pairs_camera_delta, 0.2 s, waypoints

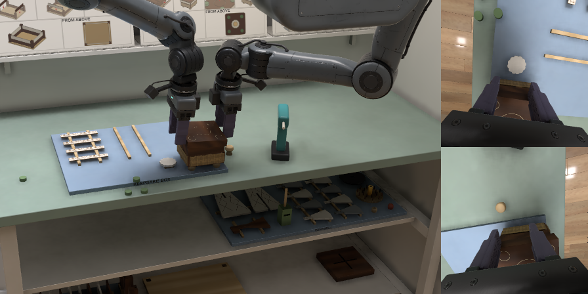R 10 -52 1792, -8 86 50, 32 50 -80, 50. L -112 -33 1730, -13 86 48, -32 -50 80, 50. Base. Camera 1630, 4 -90 -44

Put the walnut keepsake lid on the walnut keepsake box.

R: position x=-8 y=+1 z=+1 rotation rx=-1.3 ry=+0.9 rz=-2.0 | L: position x=+0 y=+3 z=+6 rotation rx=-1.2 ry=+1.8 rz=-2.8 | base forward=+0 left=+0 turn_left=+0.0
